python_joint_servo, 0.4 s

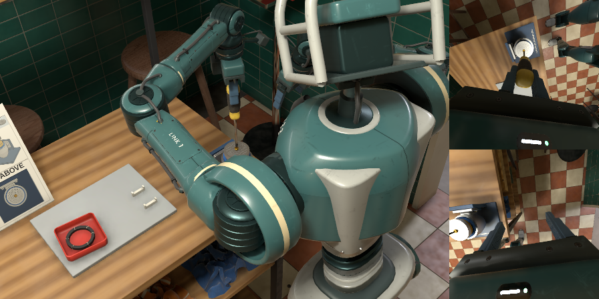R joints 38 61 -40 117 -119 88 38, 447 -300 190, 28 3 -96, 8 -100 -1, 86. L joints 94 -2 -82 75 93 -98 137, 438 -89 316, -2 -1 -100, -86 51 1, 29. Torso joints 481. Base. Camera -403 612 1172, 57 -45 -69, -66 -75 -5
right.servo_j([0.665, 1.068, -0.705, 2.033, -2.081, 1.537, 0.656])
right.gripper.move(0.086)
left.servo_j([1.638, -0.036, -1.436, 1.311, 1.623, -1.712, 2.389])
left.gripper.move(0.029)
torso.move(0.481)
base.move(0.000, 0.000, 0.000)

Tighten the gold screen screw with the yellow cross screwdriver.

right.servo_j([0.661, 1.067, -0.707, 2.031, -2.085, 1.531, 0.655])
left.servo_j([1.618, -0.033, -1.439, 1.316, 1.607, -1.700, 2.144])
left.gripper.move(0.000)
torso.move(0.483)
